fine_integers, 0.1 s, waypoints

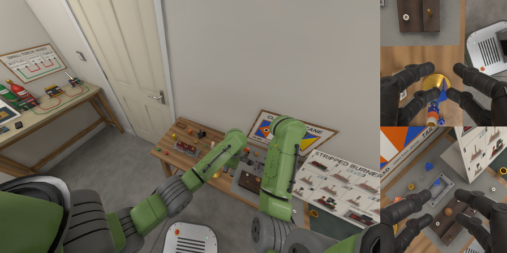R 464 -384 302, 20 -46 -86, -92 -40 1, 28, tips 18 -23 147, 18 22 146, -18 23 146, -18 -23 146. L 418 -172 168, -6 -15 -99, -92 39 0, 23, tips 18 19 147, 18 -19 147, -18 -11 145, -18 11 144. Base. Camera 110 9 831, 66 8 -75, 13 -99 0
46406,-38396,30179,23290,-15182,6278,2806,1842,-2253,14684,1842,2153,14623,-1842,2314,14645,-1842,-2315,14619,41766,-17164,16776,16614,-25037,1413,2267,1828,1919,14688,1842,-1948,14665,-1842,-1128,14490,-1842,1096,14447,0,0,0

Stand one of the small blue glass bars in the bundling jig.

46459,-38419,30144,23206,-15224,6264,2877,1842,-2337,14672,1842,2175,14630,-1842,2305,14650,-1842,-2309,14625,41793,-17130,16614,16624,-24937,1162,2293,1830,1998,14686,1842,-1958,14661,-1842,-523,14274,-1842,499,14230,12,54,2
